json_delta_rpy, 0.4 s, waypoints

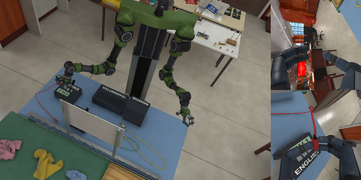R 348 -676 227, -8 -66 -75, -59 -58 57, 9, tips 0 -13 128, 12 12 130, -12 12 130. L 530 431 288, 88 41 -26, -24 -11 -97, 32, tips 0 25 130, 12 -24 131, -12 -24 130. Base. Camera 1357 -99 1631, -62 4 -78, -14 98 16

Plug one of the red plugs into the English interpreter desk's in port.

{"right": {"position": {"x": -83.0, "y": -19.6, "z": 50.2}, "rotation": {"roll": -8.4, "pitch": 14.6, "yaw": 23.1}, "grip": 0.00, "thumb": {"thumb_x": 0.0, "thumb_y": 9.0, "thumb_z": -5.3}, "index": {"index_x": 0.0, "index_y": -7.5, "index_z": -3.9}, "middle": {"middle_x": 0.0, "middle_y": -7.5, "middle_z": -3.8}}, "left": {"thumb": {"thumb_x": 0.0, "thumb_y": 0.2, "thumb_z": 0.1}, "index": {"index_x": 0.0, "index_y": -0.1, "index_z": 0.1}, "middle": {"middle_x": 0.0, "middle_y": 0.1, "middle_z": 0.1}}, "base": {"forward": -0.1, "left": -0.1, "turn_left": 0.0}}
